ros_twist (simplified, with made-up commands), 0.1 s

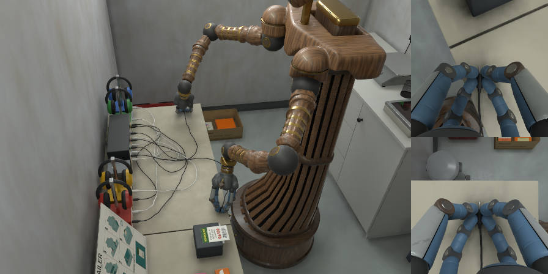R 566 -413 18, 0 -50 -87, -71 61 -35, 13, tips 0 -17 177, 15 0 176, 4 16 176, -15 -3 176. L 473 431 19, 20 46 -87, 89 28 35, 13, tips 0 17 178, 16 0 177, 3 -16 177, -16 3 177. Base. Camera 723 1539 1381, -12 -76 -63, -99 15 1

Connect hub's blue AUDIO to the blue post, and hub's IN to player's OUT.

right_twist: {linear: {x: 0.011, y: -0.001, z: 0.019}, angular: {x: 0.01, y: 0.00, z: 0.08}}
right_gripper: {position: 0.014}
right_thumb: {thumb_x: 0.000, thumb_y: 0.000, thumb_z: 0.000}
right_index: {index_x: 0.000, index_y: 0.000, index_z: 0.000}
right_middle: {middle_x: 0.000, middle_y: 0.000, middle_z: 0.000}
right_ring: {ring_x: 0.000, ring_y: 0.000, ring_z: 0.000}
left_twist: {linear: {x: 0.009, y: -0.013, z: 0.019}, angular: {x: -0.01, y: 0.01, z: -0.10}}
left_gripper: {position: 0.013}
left_thumb: {thumb_x: 0.000, thumb_y: 0.000, thumb_z: 0.000}
left_index: {index_x: 0.000, index_y: 0.000, index_z: 0.000}
left_middle: {middle_x: 0.000, middle_y: 0.000, middle_z: 0.000}
left_ring: {ring_x: 0.000, ring_y: 0.000, ring_z: 0.000}
cmd_vel: {linear: {x: 0.000, y: 0.000}, angular: {z: 0.00}}
